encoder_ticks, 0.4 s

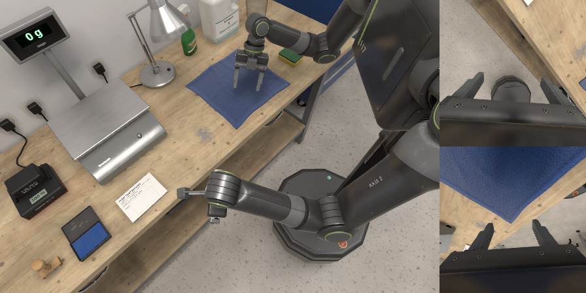R joints 4 17 119 40 -106 112, 417 -223 1017, 17 37 -91, -98 9 -15, 74. L joints 19 10 101 25 -106 10, 521 210 1010, 18 -24 -95, -6 -97 24, 110. Torso joints 906. Camera 444 473 1743, 8 -51 -85, -100 -2 -8
2088,2247,3406,2507,846,3325,74,2266,2163,3192,2334,840,2163,110,906

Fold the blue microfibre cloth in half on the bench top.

2077,2152,3392,2405,893,3457,74,2266,2163,3193,2333,840,2163,110,906
